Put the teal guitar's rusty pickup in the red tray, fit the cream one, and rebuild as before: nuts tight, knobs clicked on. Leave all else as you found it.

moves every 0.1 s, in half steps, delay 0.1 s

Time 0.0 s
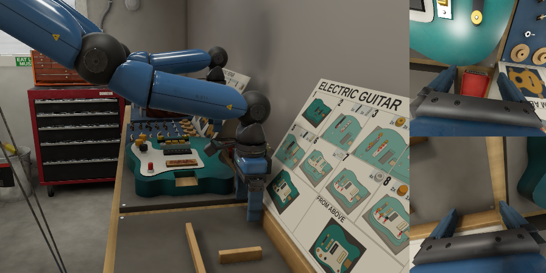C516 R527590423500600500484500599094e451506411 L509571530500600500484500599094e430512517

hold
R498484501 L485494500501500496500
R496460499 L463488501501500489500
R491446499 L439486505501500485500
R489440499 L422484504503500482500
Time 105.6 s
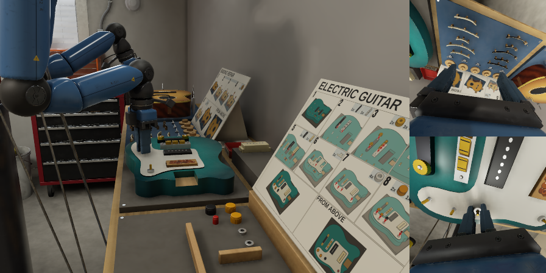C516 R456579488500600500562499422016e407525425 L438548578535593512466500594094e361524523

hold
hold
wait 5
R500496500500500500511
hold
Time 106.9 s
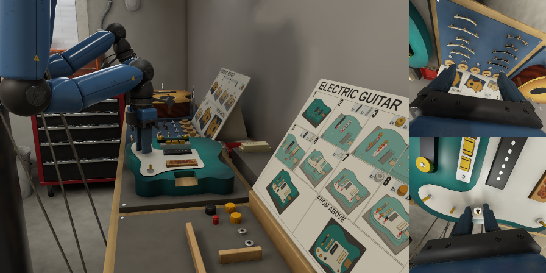C516 R456578488500600500561499421027e407525425 L438548578535593512466500594094e362523523

R500502500500606500500
R498500501500616500500
R498498501500618500500
R500500500500616500500
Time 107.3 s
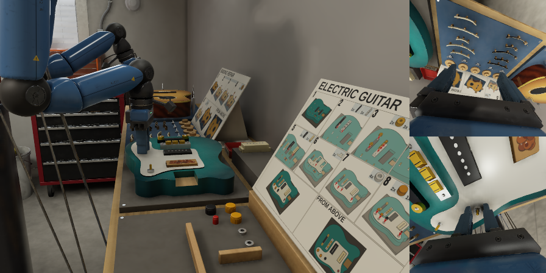C516 R455579488500600500486500401027e407525425 L438548578535593512466500594094e361523523

R500500500500616500500
R500500500500618500500
R500500500500618500500
R500500500500618500500
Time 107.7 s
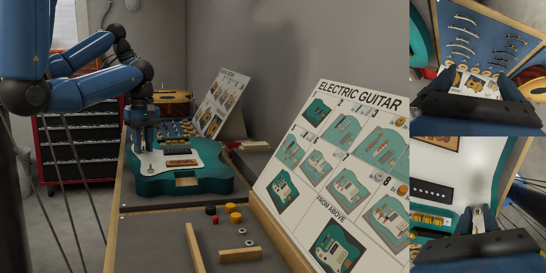C516 R456579488500600500414500449027e407525425 L438548578535593512466500594094e361523523

R500498500500618500500
R500498500500616500500
R500500500500618500500
R500500500500618500500
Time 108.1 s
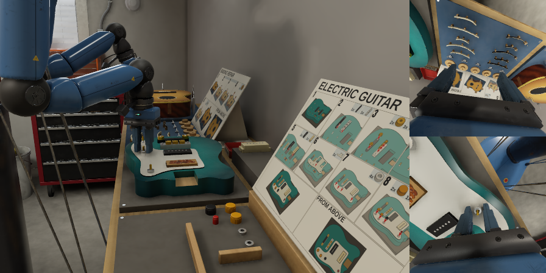C516 R456578488500600500406500535027e407525425 L438548578535593512466500594094e361523523

R500500500500618500500
R500500500500618500500
R500500500500616500500
R500500500500616500500
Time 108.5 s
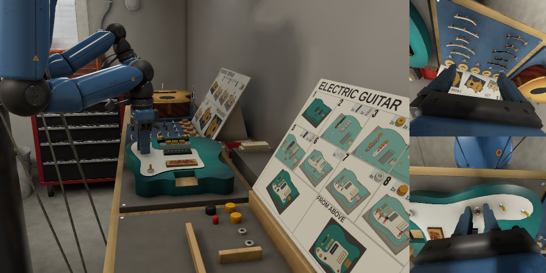C516 R456579488500600500469500595027e407525425 L438548578535593512466500594094e361523523

R500500500500618500500
R500498500500618500500
R500498500500618500500
R500500500500618500500
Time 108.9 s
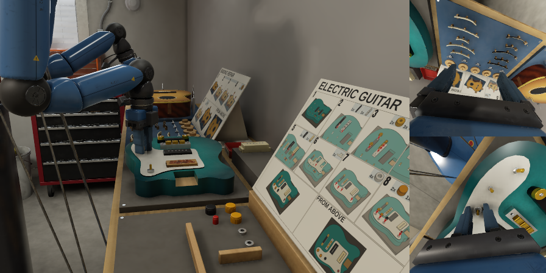C516 R456579488500600500555500583027e407525425 L438548578535593512466500594094e361524523

R500500500500590500481
R500500500500542500500
hold
hold
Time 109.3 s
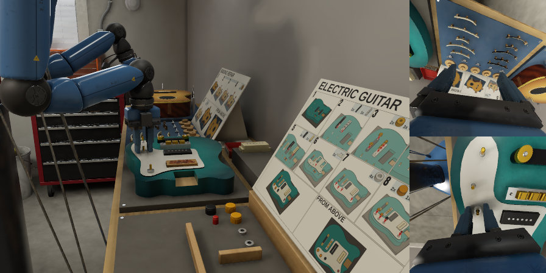C516 R456579488500600500590500544027e407525425 L438548578535593512466500594094e361523523

hold
hold
R500498500500474500500
R500498500502426499500
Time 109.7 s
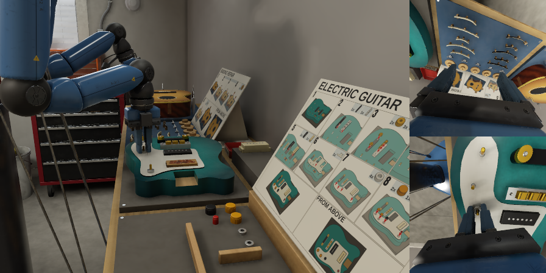C516 R456579488500600500588500547017e407525425 L438548578535593512466500594094e361523523

R498498501502394499500
R498498501500384500500
R498498501500382500500
R498498501500382500500
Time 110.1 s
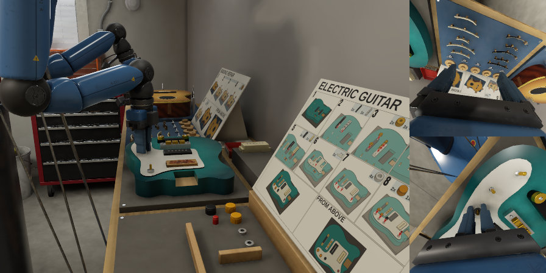C516 R456579488500600500529500596017e407525425 L438548578535593512466500594094e362524523

R497498499500382500500
R497498499500382500500
R499498498500384500500
R499498498500384500500
